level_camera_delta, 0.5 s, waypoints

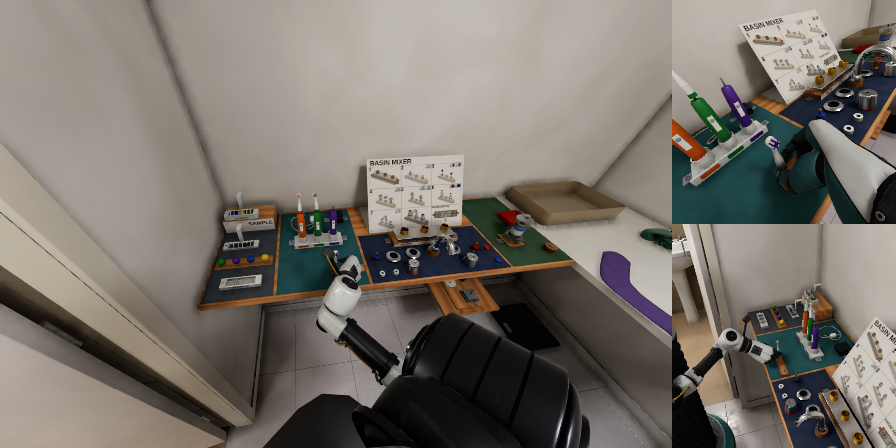R 7 589 494, -47 64 60, 78 -1 62, 0, tips 15 37 124, 16 59 125, 7 44 63, -10 41 56, -22 41 51. Base. Head -44 39. Camera 636, 1 64 77, 100 -1 0

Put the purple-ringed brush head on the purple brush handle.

R495425560500501500501t502517494i503484493m500501499r500502499l500501500 B500500500 E501500
